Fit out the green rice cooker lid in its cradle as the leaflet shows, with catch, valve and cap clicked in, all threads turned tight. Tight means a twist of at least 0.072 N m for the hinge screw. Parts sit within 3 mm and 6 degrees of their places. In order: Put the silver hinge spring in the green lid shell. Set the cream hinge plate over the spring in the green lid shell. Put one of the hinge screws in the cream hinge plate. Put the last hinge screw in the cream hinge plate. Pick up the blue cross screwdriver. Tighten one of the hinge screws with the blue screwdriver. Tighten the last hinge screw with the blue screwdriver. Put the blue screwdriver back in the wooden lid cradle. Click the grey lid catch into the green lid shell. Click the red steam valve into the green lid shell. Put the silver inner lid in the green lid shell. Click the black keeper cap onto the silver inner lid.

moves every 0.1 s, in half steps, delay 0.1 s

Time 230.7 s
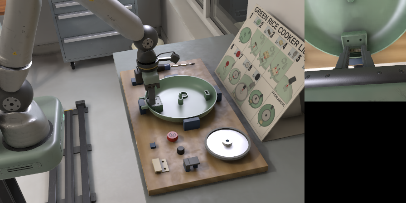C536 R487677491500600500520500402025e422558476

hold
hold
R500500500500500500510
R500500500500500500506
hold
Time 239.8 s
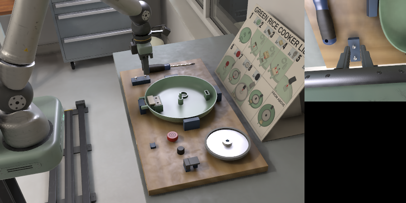C536 R482675534500600500521500402022e423561491

hold
hold
R498510499
R498520499
R500524500
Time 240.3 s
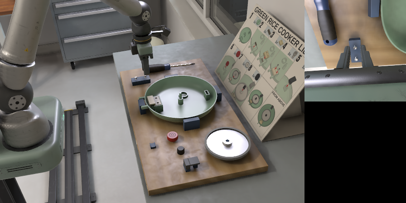C536 R482676534500600500521500402022e424562492

R502522501
R500514500
hold
hold
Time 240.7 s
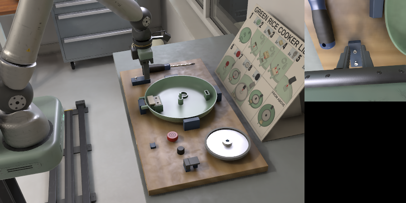C536 R482680534500600500521500402022e426563493

R500500500500502500485
hold
hold
hold
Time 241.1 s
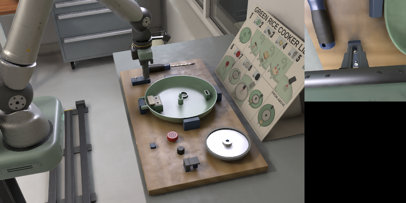C536 R482680534500600500520500402008e426563493

hold
R499500502500498500497
R499500502500500500504
hold
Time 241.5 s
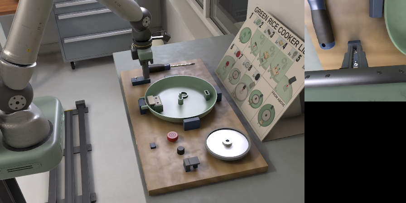C536 R482680534500600500520500402008e426563493

hold
hold
hold
R501480498
R503460492
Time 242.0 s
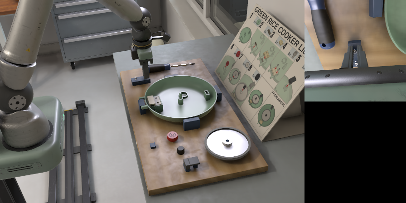C536 R482680534500600500520500402008e426563493

R509454463
R518458432
R523468411
R525480405
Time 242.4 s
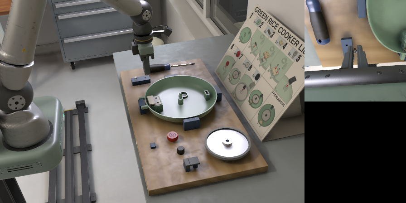C536 R484671526500600500520500402008e421559487

R524488402
R524494402
R524504402
R525514407
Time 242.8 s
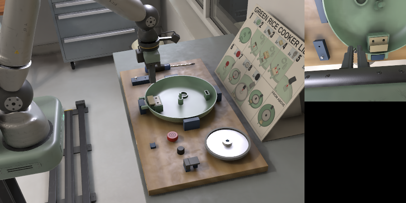C536 R489668505500600500520500402008e420557479

R518526432
R510530459
R505520481
hold
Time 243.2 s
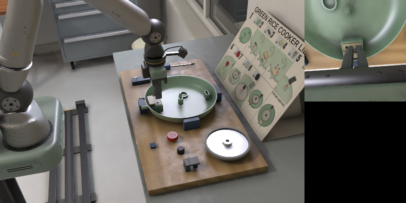C536 R493673489500600500520500402008e423558475

hold
hold
R500502500496500499500
R500502500491500498500
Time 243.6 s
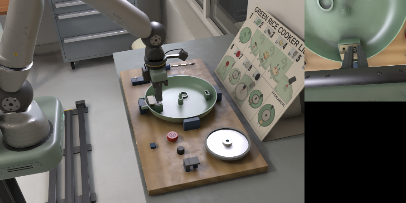C536 R494674488500600500520500402008e424559475

R499502502491498498500
R499504502491500498500
R500508500
R500510500497500500500
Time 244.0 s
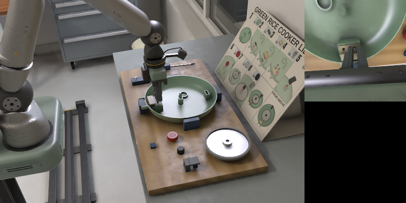C536 R494674489502600493520493402008e424559477

hold
hold
hold
R500504500
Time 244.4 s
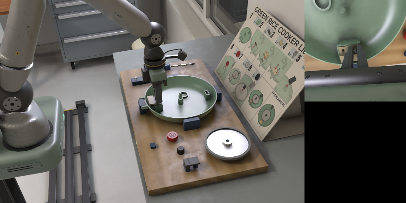C536 R493676489502600492520492402008e425559478

R500508500
R500506500
hold
hold
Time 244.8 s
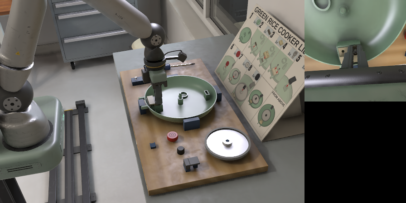C536 R493677489502600492520492402008e425560478

R500500500500500500510
R500500500500500500508
hold
hold
hold
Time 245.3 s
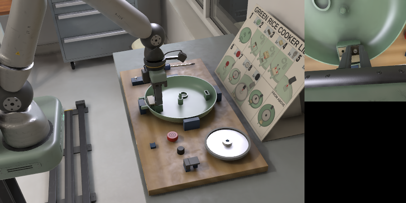C536 R493677489502600492520492402016e425560478

hold
R500482503
R496464512
R480464541503500500500
R467474571504500501506
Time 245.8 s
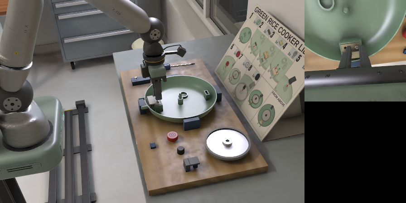C536 R493672491502600493520492402016e423558478

R460486586506500502500
R459496590
R459504590504500501500
R456508590506500502500
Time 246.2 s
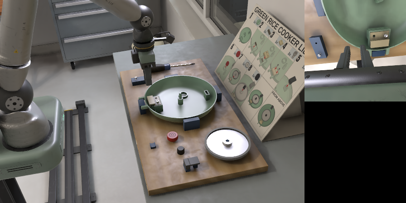C536 R484669510501600496520496402022e417557481

R459514587506500502500
R461518584504500501500
R469520565
R479522542
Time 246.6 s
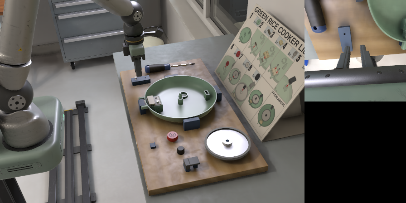C536 R475673529500600499520499402022e417558486

R492514519
hold
R500500500
hold
R500502500
R501510498
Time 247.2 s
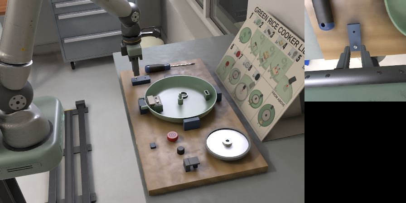C536 R473675533500600500520500402022e418559489

R501520498
R500524500
R500522500
R500514500
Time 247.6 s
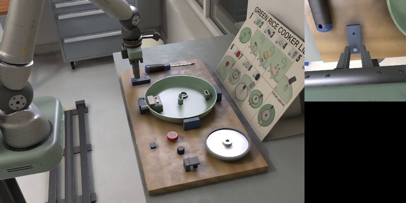C536 R473679533500600500520500402022e420560491

hold
hold
R500500500500500500485
hold
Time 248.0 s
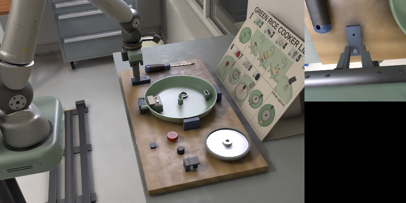C536 R473680533500600500520500402022e421560491

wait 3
R500500500500500500497
hold
hold
R500482500
R502464494
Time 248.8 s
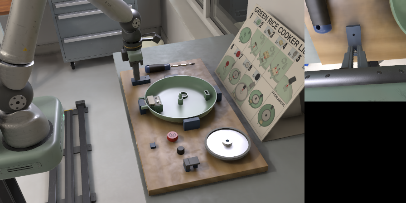C536 R473680533500600499520500402008e421560491

R514456473
R528460448
R536470429
R539478422
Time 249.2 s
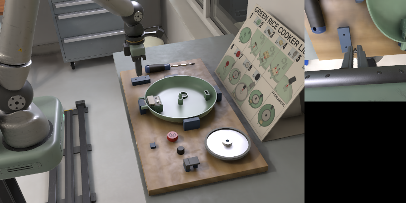C536 R477671525500600500520500402008e417558486

R542488418
R543494417
R542504418
R538512423
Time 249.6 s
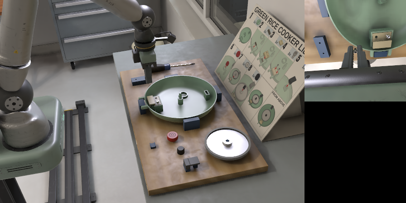C536 R487669506500600500520500402008e418557480

R528522443
R516528467
R508520486
hold
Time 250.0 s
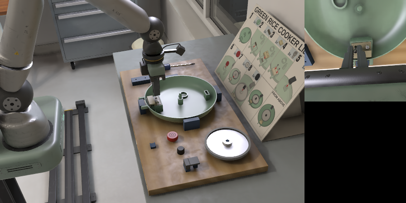C536 R492674495500600500520500402008e423558477

hold
hold
R499502502
R499506502
R500508500
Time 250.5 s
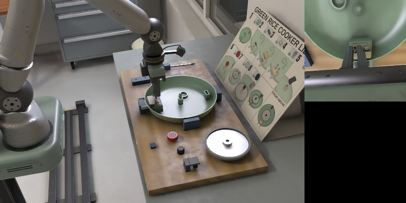C536 R492674495500600500520500402008e424559478

R500510500
hold
hold
hold
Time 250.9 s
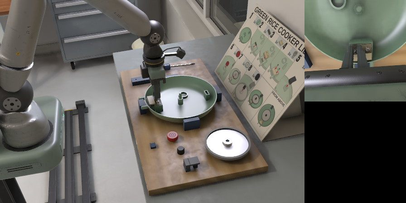C536 R492676495500600500520500402008e425559478

R500504500
R500508500
R500508500
hold
hold
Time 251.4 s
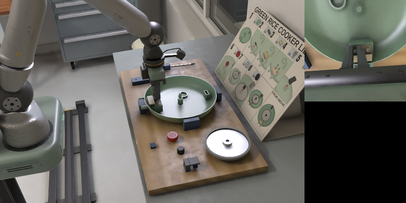C536 R492677495500600500520500402008e425560478

R500500500500500500508
hold
hold
hold
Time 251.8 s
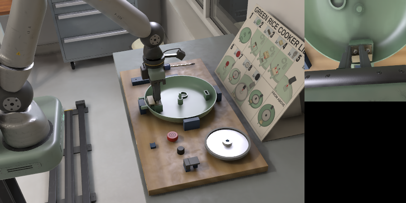C536 R492677495500600500520500402016e425560478

R502478504501500498500
R503460512502500494500
R501462537504500482500
R501476562504500473536
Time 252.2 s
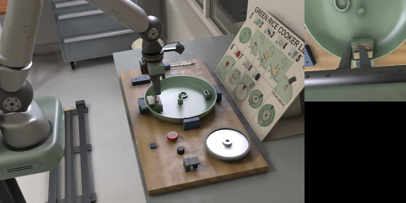C536 R492671498504600501520500402016e422558478

R501486575506500467500
R503492577507500465500
R504496575507500465500
R503500574506500467500
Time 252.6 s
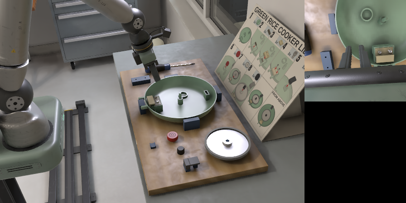C536 R493669514529596505520500402016e413555480

R500502567505500471500
R502504558506500474500
R503504551506500477500
R501504544505500481500
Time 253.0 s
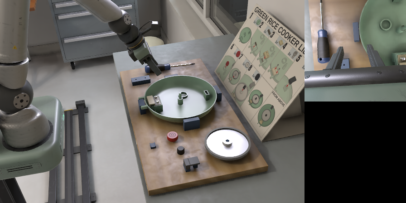C536 R493669528549587510520499402052e409555488

R500506536504500482500
R501506534502500484500
R500504538502500484500
R499508546504502482500
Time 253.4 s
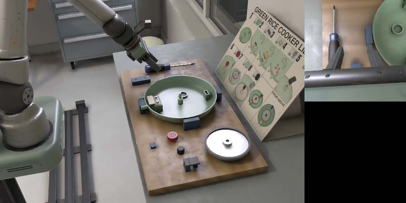C536 R493671537560579512520500402052e402558502

R498514557504500482500
R500518561504500482500
R500526548
R498530534
